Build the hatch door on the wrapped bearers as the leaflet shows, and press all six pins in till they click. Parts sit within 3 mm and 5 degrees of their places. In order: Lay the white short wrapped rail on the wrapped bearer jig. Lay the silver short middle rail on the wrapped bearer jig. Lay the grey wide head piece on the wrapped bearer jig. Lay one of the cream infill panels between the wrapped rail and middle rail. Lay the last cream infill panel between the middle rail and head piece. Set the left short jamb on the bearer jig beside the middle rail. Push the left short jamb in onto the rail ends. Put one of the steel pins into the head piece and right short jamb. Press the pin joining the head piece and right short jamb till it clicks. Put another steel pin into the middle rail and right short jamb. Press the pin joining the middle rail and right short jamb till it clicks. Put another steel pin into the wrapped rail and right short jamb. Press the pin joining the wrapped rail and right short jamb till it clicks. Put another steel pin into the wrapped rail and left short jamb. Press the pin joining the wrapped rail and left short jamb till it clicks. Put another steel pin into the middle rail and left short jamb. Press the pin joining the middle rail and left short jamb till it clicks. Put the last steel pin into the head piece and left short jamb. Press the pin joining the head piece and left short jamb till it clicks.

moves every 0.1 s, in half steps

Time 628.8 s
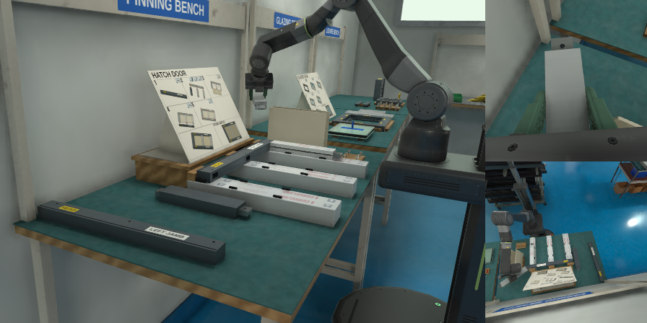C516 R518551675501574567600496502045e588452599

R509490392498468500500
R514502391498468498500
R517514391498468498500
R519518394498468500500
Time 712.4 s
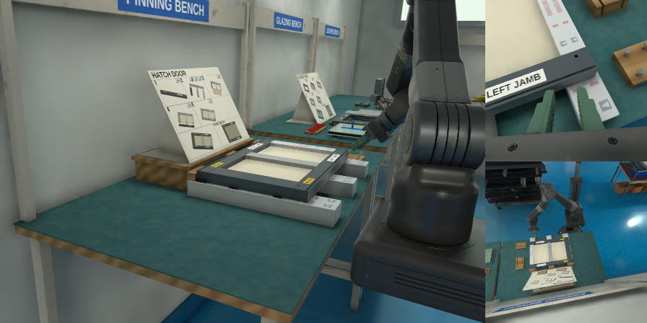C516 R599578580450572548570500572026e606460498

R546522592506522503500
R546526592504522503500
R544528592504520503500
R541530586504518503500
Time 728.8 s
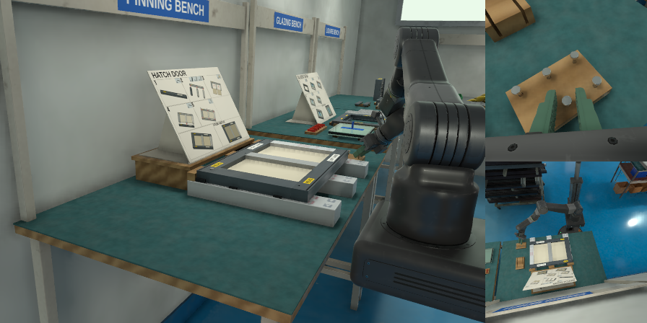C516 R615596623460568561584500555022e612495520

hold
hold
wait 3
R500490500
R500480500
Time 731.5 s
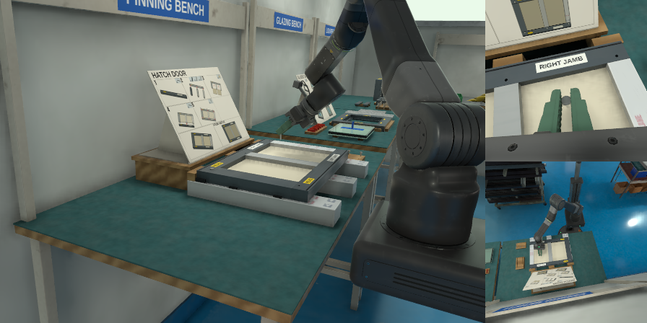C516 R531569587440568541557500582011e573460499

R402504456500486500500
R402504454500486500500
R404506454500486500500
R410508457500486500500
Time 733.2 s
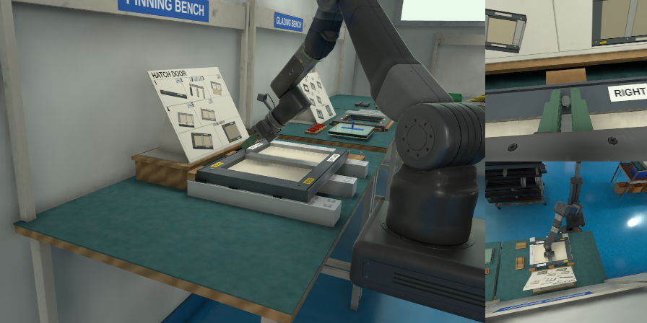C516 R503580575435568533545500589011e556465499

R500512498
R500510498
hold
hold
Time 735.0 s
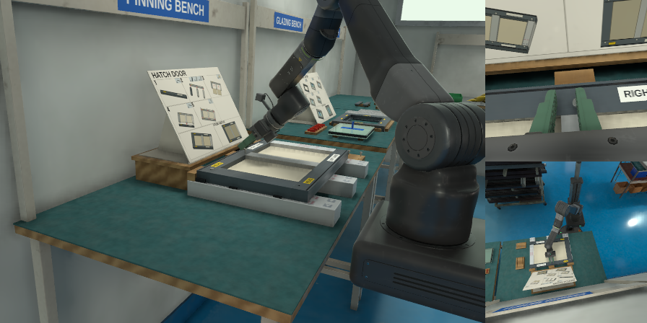C516 R501579572434568532544500590023e556464497

R501520494
R502526498
R500534498
R501534496498500498500
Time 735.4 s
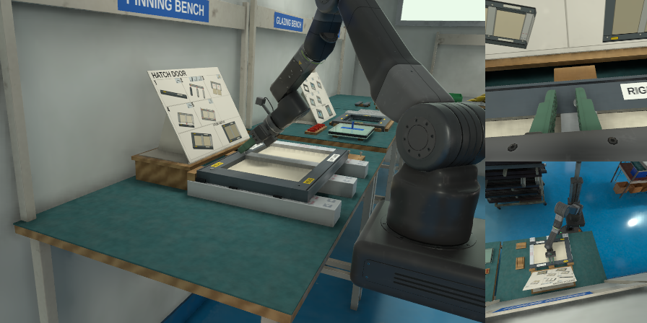C516 R501582572434567533544500590023e556466499

R501528496
R501528496
hold
hold
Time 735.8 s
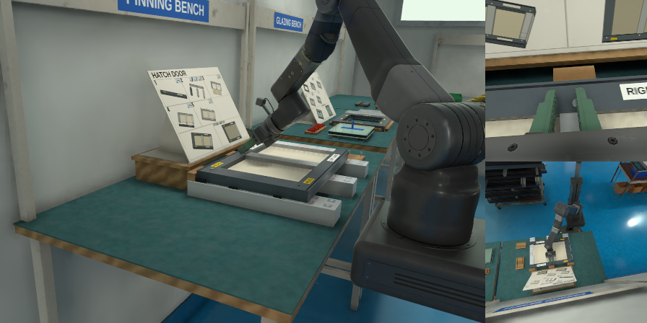C516 R501582572434567534544498590023e556466499

hold
R499514494
R501498494
R505468497
R516438503498502500504
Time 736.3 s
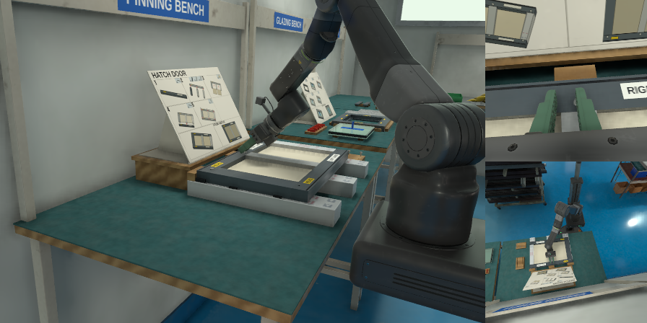C516 R502580572434568533544500590023e556464497

R546442516500508500500
R576470530498514500500
R593490541498518500500
R598496546500518500500
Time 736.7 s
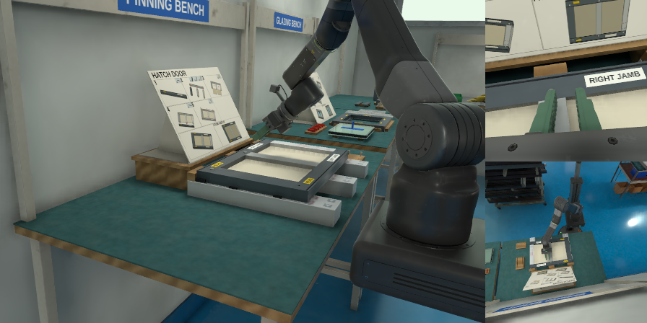C516 R516572578438568538552500585023e564460496

R598498546500520500500
R598500546500520500500
R600502546500520498500
R600502546502520498500
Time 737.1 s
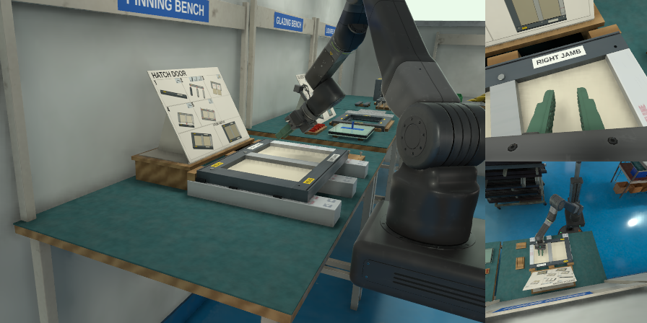C516 R537573589444569546564500577027e573461499

R598504546502520500500
R598506544500518500500
R600508544500518500500
R600508544500520500500
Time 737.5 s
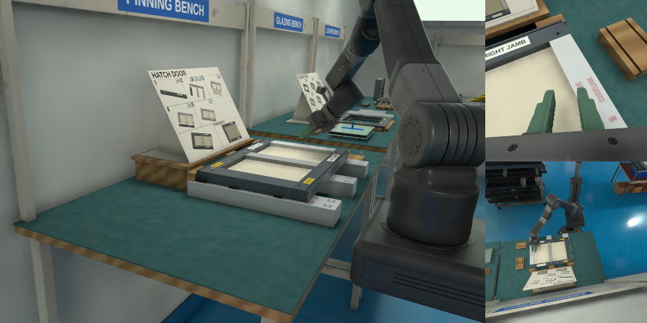C516 R556574598450568553573500569027e583464504

R600510546500520498500
R598512546500520498500
R598514544502518500500
R598516544502518500500
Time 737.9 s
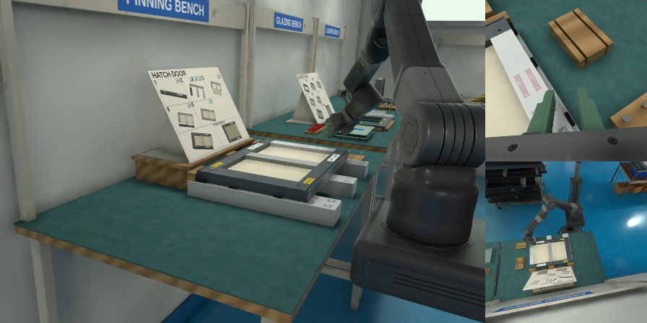C516 R580577609459568560583500556027e592470508

R600516544500520500500
R598518544500520500500
R598520544500518498500
R598520544500518498500
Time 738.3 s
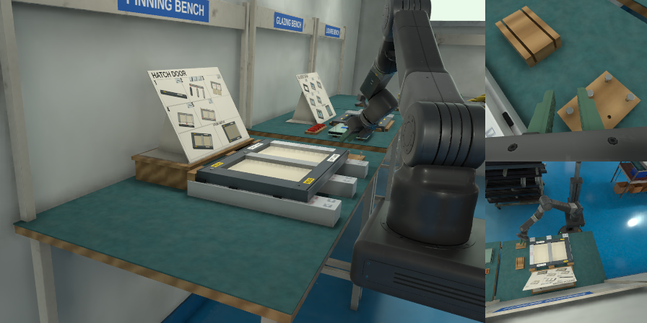C516 R602581619468569565590500544027e601478513

R596520544502520500500
R589522541502518500500
R562528532500514498500
R532532525500508498500
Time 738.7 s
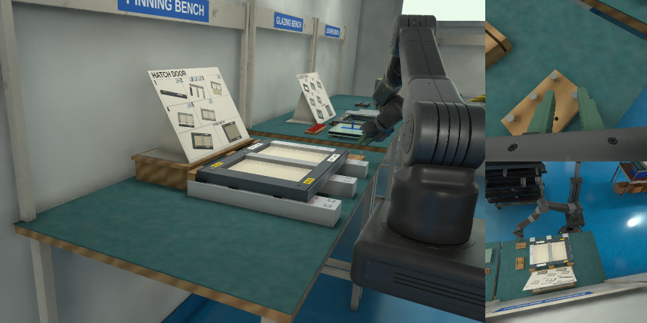C516 R620587628476569568594500533027e608489518

R510528516
R501518508
R498506502
hold
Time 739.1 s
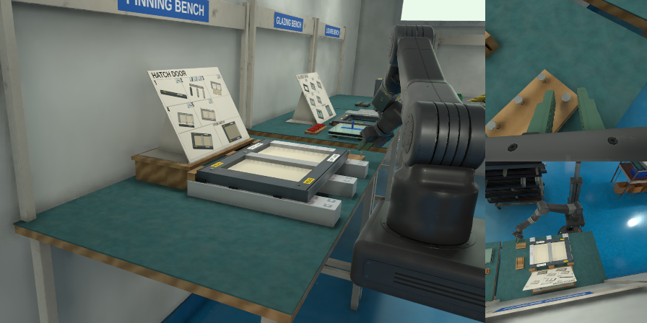C516 R621591631477569569595500532027e608494520

hold
hold
R498500500
R498504502
R497510504
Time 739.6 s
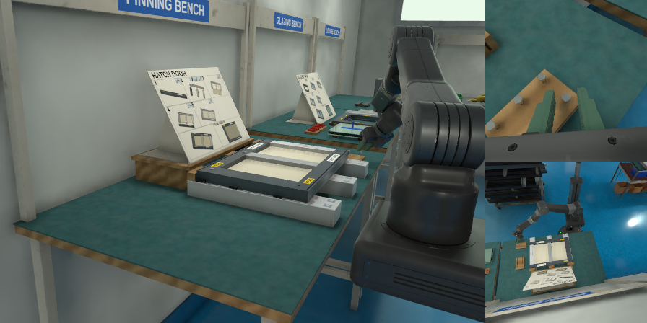C516 R621592631477569569595500532027e608495520

R497512506502500500500
R495512505
R495514505
R497512504
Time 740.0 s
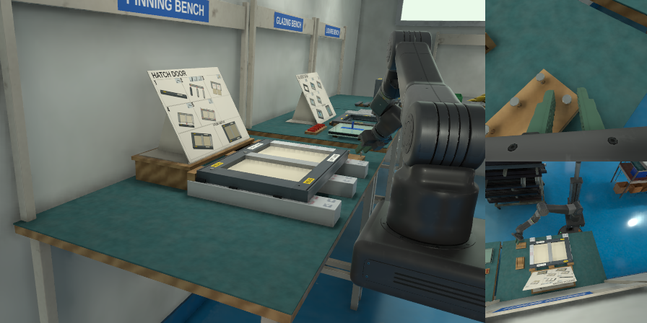C516 R620595633477568569595500532027e608498521

R500506502
hold
hold
R498498498500500502474
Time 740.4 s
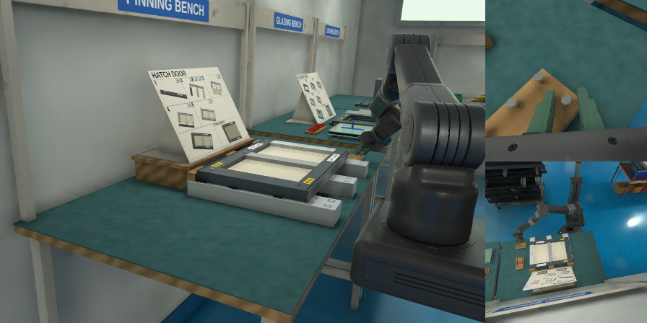C516 R620596633477568569595500532027e608499522

hold
R500498498
hold
hold
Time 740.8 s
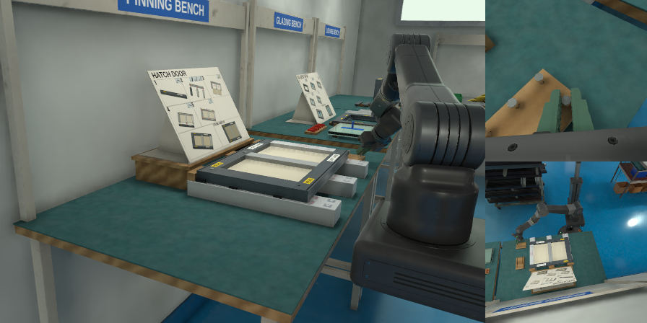C516 R620596633476568569595501532011e608499522

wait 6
R498498498
hold
hold
R498492498
R498482498
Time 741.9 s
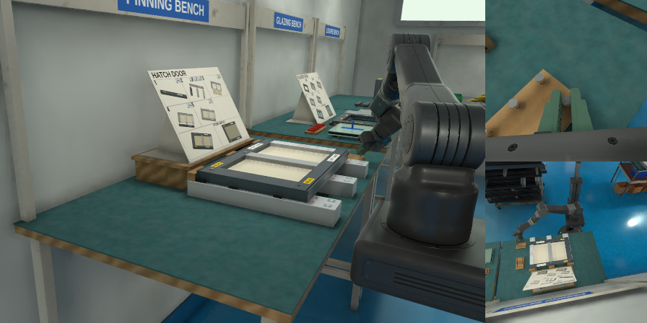C516 R620596633477568569595500532010e608499522

R498464498
R498444498
R490428498
R478424497500496500500
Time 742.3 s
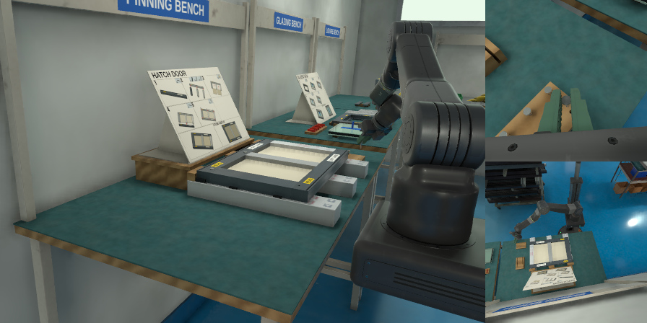C516 R619583633476568569595501532010e607492519

R450442494500492498500
R422464492500488498500
R405482489500484500500
R397488487500482502500
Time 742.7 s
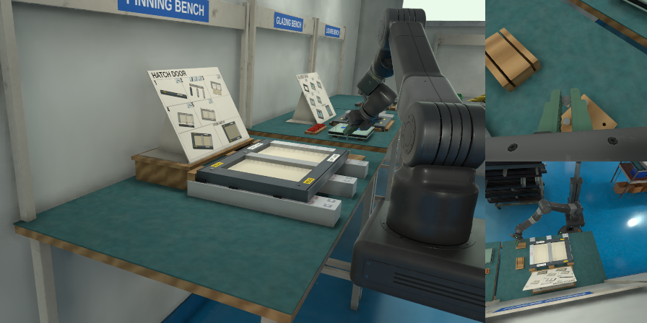C516 R602576632470568567591500541010e600484517

R395492487500482500500
R393490487500482500500
R393488487500482500500
R395490487500484500500
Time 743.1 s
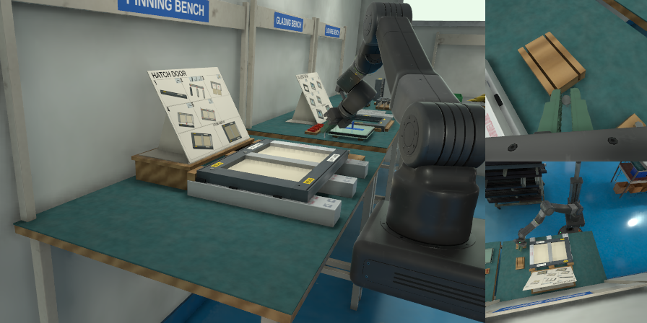C516 R578575629462568562585500553010e590481516

R395492487500484500500
R395490485500482500500
R397490485500482500500
R397490487500482500500
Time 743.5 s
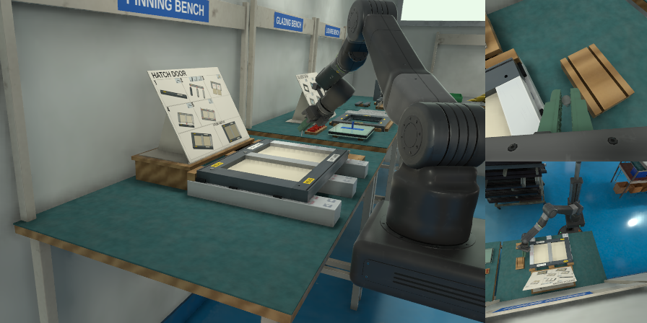C516 R556573627454569557578500563010e580480515

R395490487500482502500
R397490487500484502500
R401492486500484500500
R409496487502484500500
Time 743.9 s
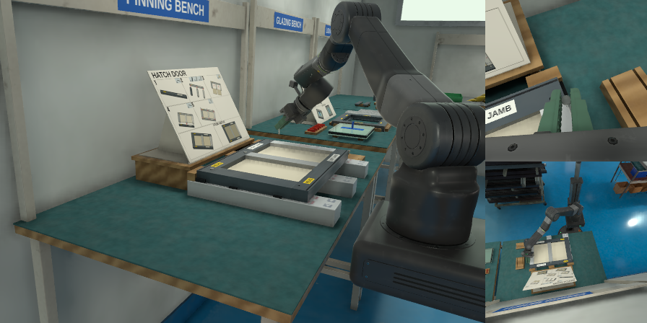C516 R534572624448569550569500572010e570482514

R439510490502490500500
R471520493500494500500
R490520496
R498516498
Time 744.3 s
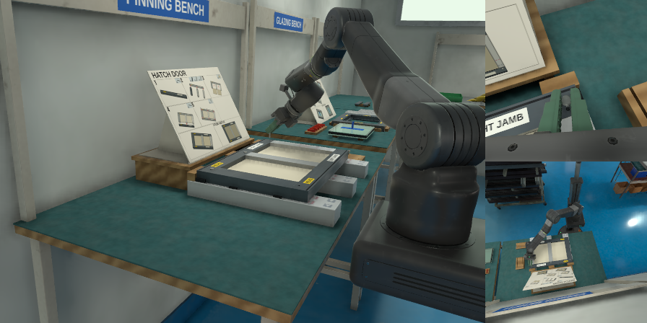C516 R527576624446569548566500575010e566485515

hold
hold
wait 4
R503496496
hold
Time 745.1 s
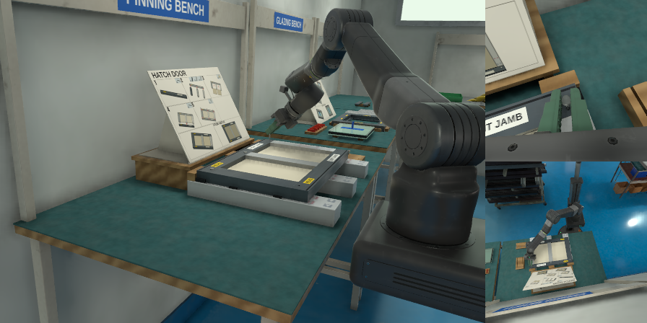C516 R527577624446569548566500575010e566486516

hold
R500498498
hold
R500500498
hold
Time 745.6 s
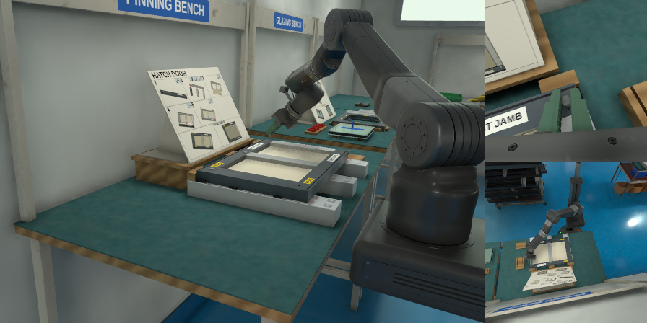C516 R527577624446569548566500575010e566486516

R501502496
R501506496
R500510498
R502512498
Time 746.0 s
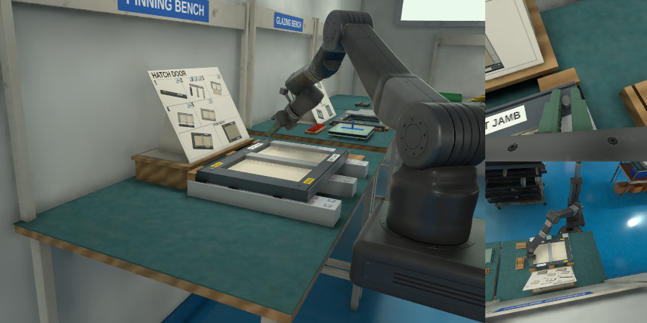C516 R527579624445569548566500575010e566487516

R502516498
R500518498
R500514498
R500512498
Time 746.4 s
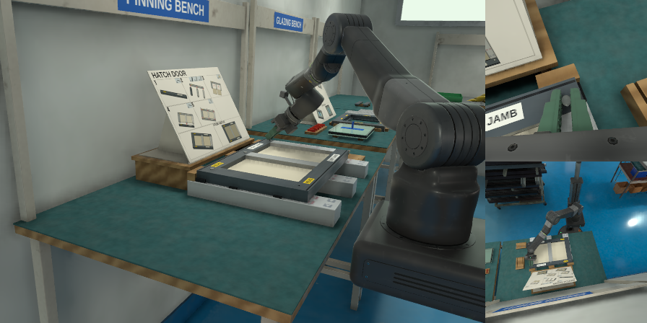C516 R527581624445568548566500575010e566489517

hold
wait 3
R500500498500500500512
hold
hold
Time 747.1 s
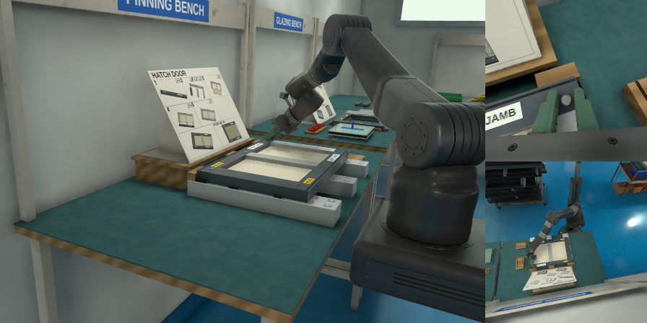C516 R527582624445569548566500575019e566489517

hold
hold
R501490496
R501484496
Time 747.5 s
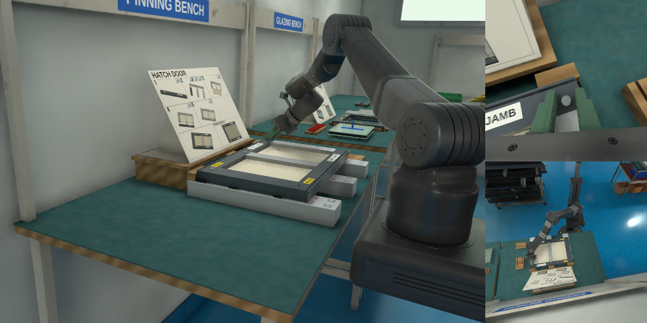C516 R527582624445569548566500575022e566489517

R497478493
R492478489
R488488484
R488504484
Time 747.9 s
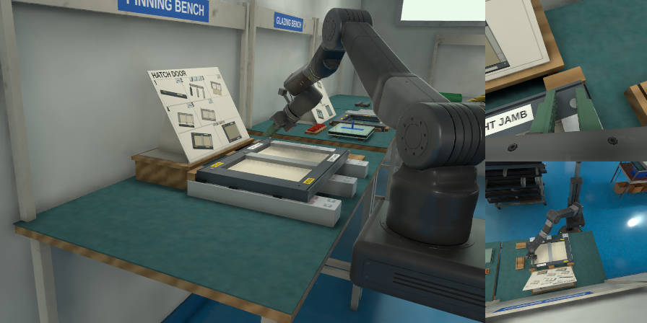C516 R525579621445569548566500575022e565486515

R494514489502502502500
R499522494
R501530496
R501536496
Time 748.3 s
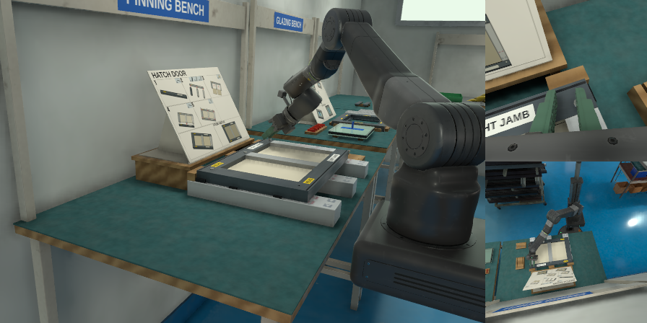C516 R525581621445567550567499574022e564486516

R501538496
R501532496
R501530494
R501532494
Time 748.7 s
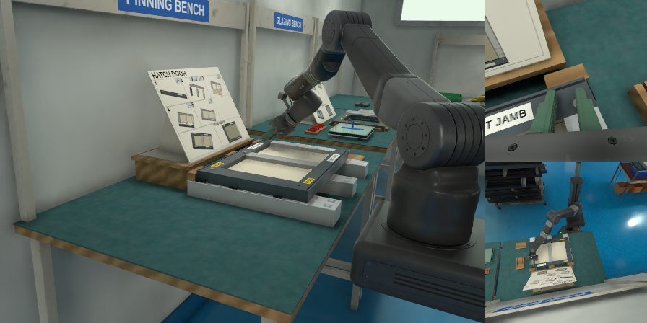C516 R525582621445566551567498574022e564488516

hold
hold
R499518494
R499502494
R501472494
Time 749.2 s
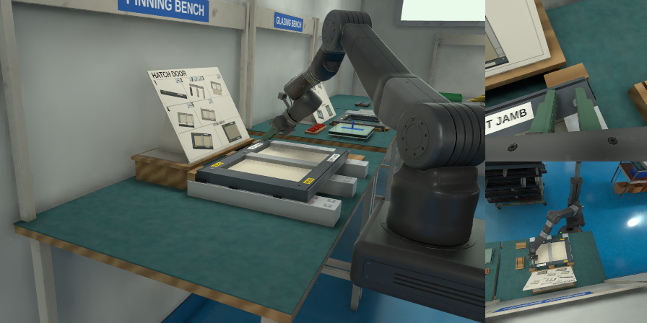C516 R525582621445566551567499574022e564487516

R509444491496500497504
R540440490498502498500
R575466488500506500500
R597488491500510502500
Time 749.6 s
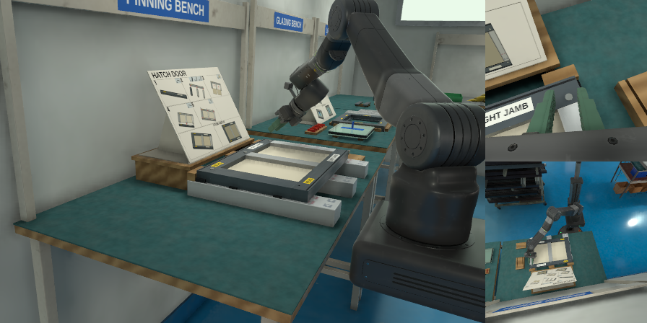C516 R533573620447568550568500573026e569479513

R601496490500510500500
R603502490500510500500
R603506490500510500500
R603512490498510500500
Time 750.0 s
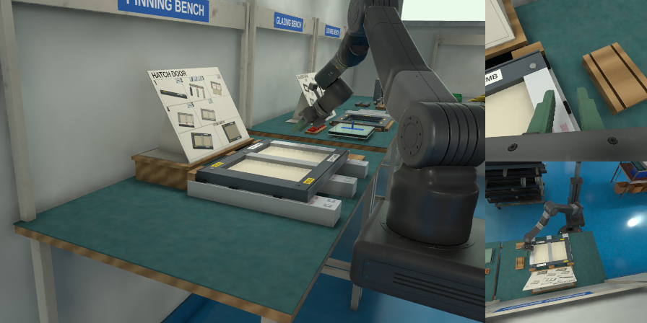C516 R555573618450568554574500568026e580475512

R601514488498510500500
R601518490500510500500
R601524490500510498500
R599528490500510498500
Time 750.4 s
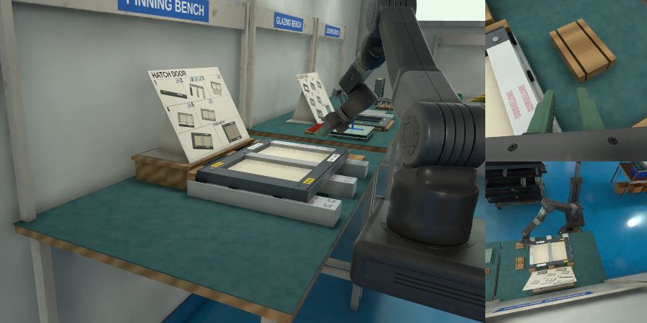C516 R577578616455568557579500562026e591475512

R597530491500510500500
R595532491500510500500
R588534492500508500500
R557536499500506500500
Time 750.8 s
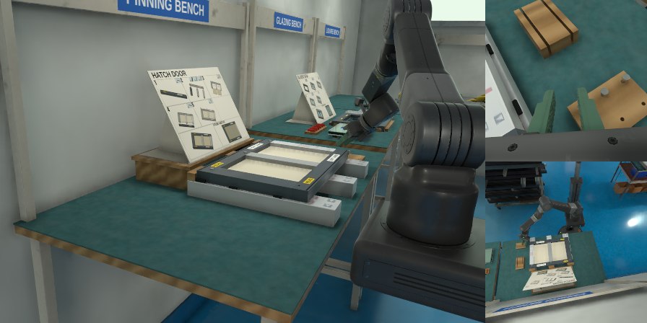C516 R595584615459568560582500557026e602479514

R523536506
R501528506
R497518504
R498506502
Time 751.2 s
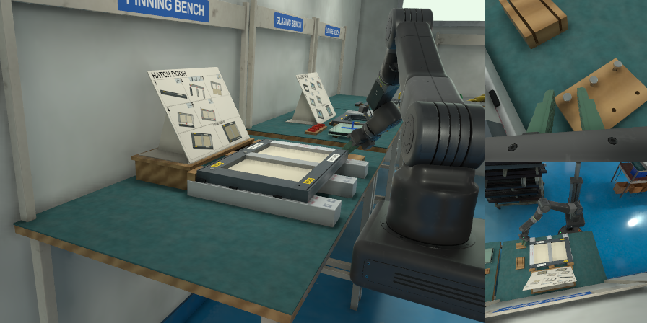C516 R600591616460568561583500555026e604484516

hold
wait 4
R498498500
hold
R498500498
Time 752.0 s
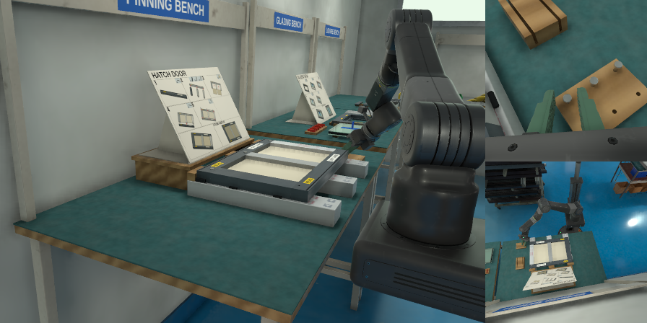C516 R600592617460568561583500555026e604485516

hold
hold
R500502500
R498506502
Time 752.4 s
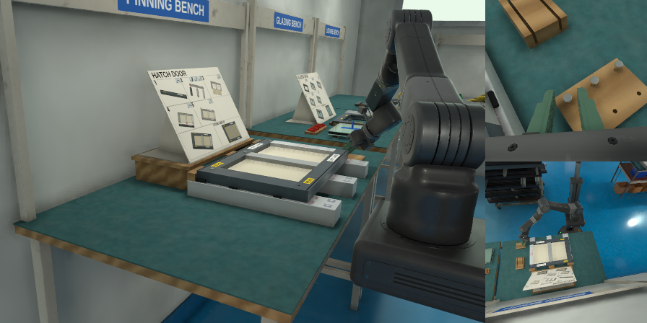C516 R600592617460568561583500555026e604485517

R497514504
R495518505
R495514505
R497508504
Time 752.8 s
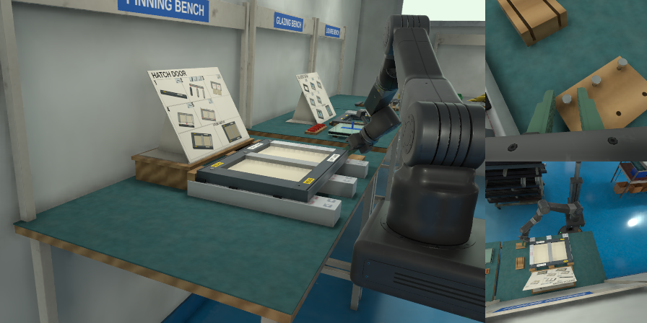C516 R599596618460568561583500555026e603488518

hold
hold
R498498498502500500474
hold
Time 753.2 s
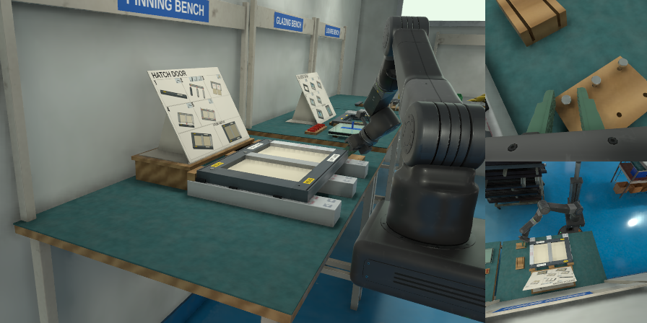C516 R599596618460568561583500555026e603489518

hold
hold
R500498498
hold
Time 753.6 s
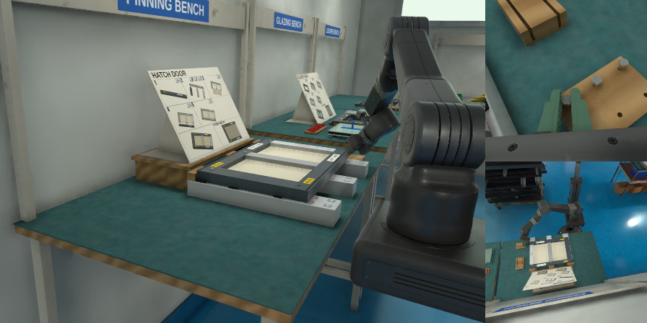C516 R599596618460568561583500555011e603489518

hold
hold
R500490498
R500480498
R500460498
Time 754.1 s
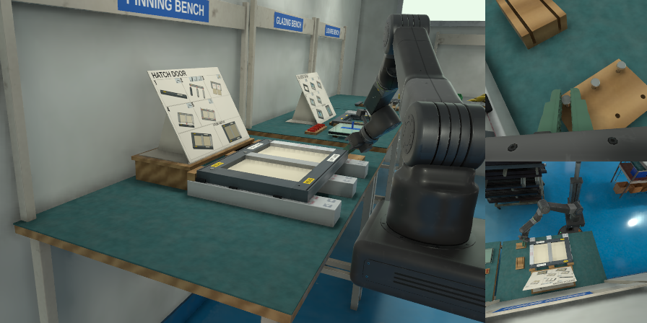C516 R599593618460568561583500555011e603488518

R499440496
R494424489
R486420473
R472434449498500500500
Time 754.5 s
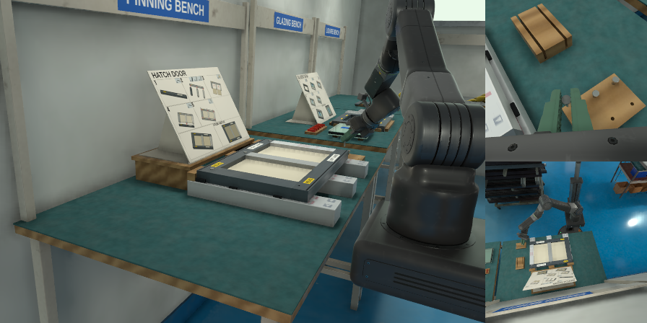C516 R597578614460568561584500555011e602477512

R459454425
R453470413
R455478414
R467498438
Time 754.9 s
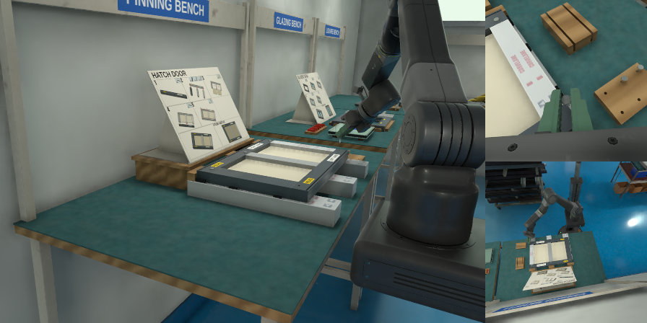C516 R588572597460568561584500555011e597462501

R483518467
R494524487
R499516494
R499508496
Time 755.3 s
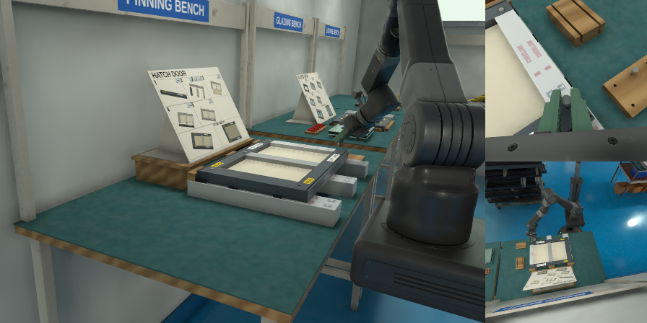C516 R587576594460568561583500555011e596462501

hold
hold
hold
R500500498
R500502498
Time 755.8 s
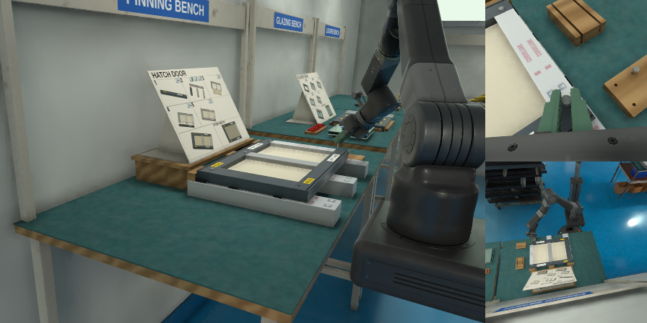C516 R586577594460568561583500555011e596462502

R502504498
R502508498
R500510498
R498512498
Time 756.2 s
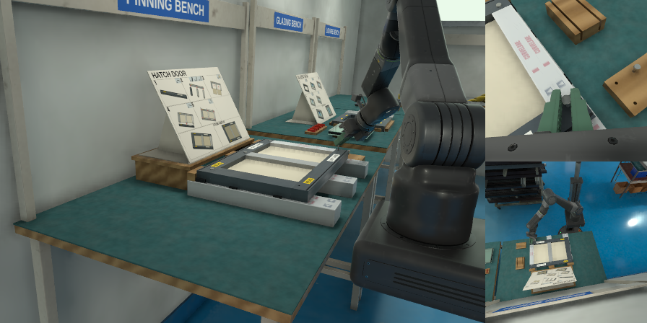C516 R587579594460569561583500555011e597463503

R498514498
R500516498
R500512498
R500510498
